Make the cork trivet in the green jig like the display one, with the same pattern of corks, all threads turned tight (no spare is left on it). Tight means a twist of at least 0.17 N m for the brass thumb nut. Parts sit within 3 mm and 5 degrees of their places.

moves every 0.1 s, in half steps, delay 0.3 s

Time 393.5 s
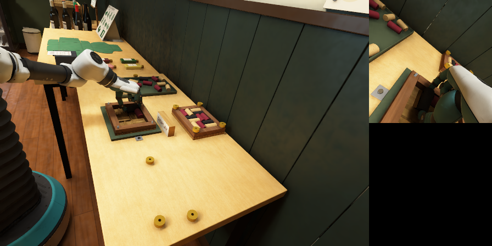C533 R463599423517598509586481547031t515515624i516577626m506545563r490543556l478541551e393533342

Rt500499500i499502500m500498507r500498507l501498506
R499494502m500500506r500499504
R497482503i500499500m500500504r500500504l500500503
R496470507m500500503r500500502l500500502
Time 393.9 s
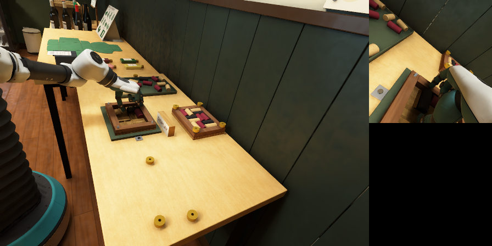C533 R463599423517598509586481547038t515511624i515583626m506543569r490542560l478540555e393533342

R492468522499502502500m500500502r500500502l500500502
R488472545498504506500
R478484586494506510500r500500502
R469492620493508515500r500499501
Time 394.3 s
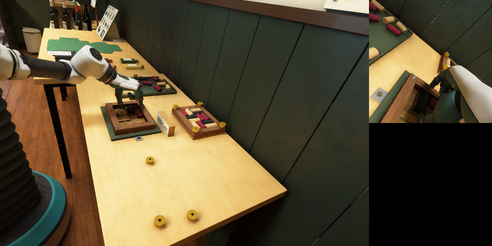C533 R462595425517598508586481547037t515511624i515582626m506543574r490541564l478539559e395531341

R461498640491508516500r500499501
R461498640493508518500
R467500614493506515500
R476504582494506510500
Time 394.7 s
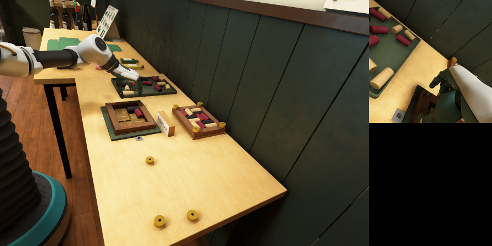C533 R458593441510599505589489543037t515511624i515582626m506543574r490541566l478539559e391541355

R487512544
R494514516
R497510500
hold
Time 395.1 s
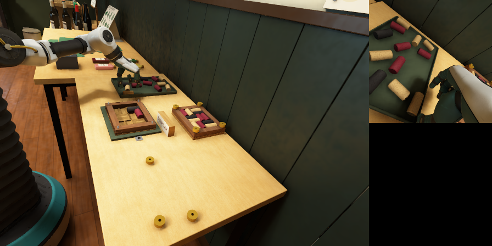C533 R452594462501600499592500540037t515511624i515582626m506543574r490540566l478539559e383547384

hold
hold
hold
hold
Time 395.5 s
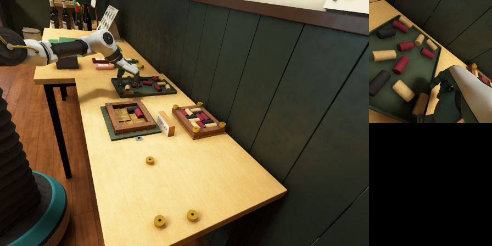C533 R451596463501600500592499539037t515511624i515582626m506543574r490540566l478539559e382547387

R498496499
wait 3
R497506497502500501500
R497516495
R497518495
R497514497
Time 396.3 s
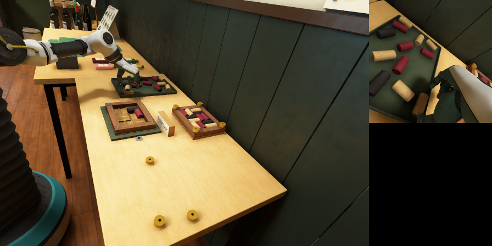C533 R451596463501600500592499539037t515511624i515582626m506543574r490540566l478539559e382547387

R497506500
R500502503
hold
hold
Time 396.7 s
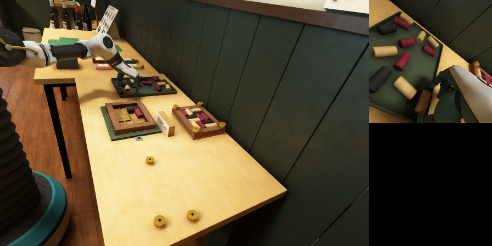C533 R451600462500600500592500539037t515511624i515582626m506543574r490540566l478539559e382548386

R498500499
R498502499
R498502499
R497500500
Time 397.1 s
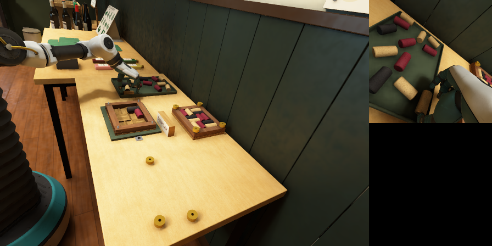C533 R451601462500600500592500539037t515511624i515582626m506543574r490540566l478539559e382548387

hold
hold
hold
Rt500511500i500490500
Rt500505500i500496500
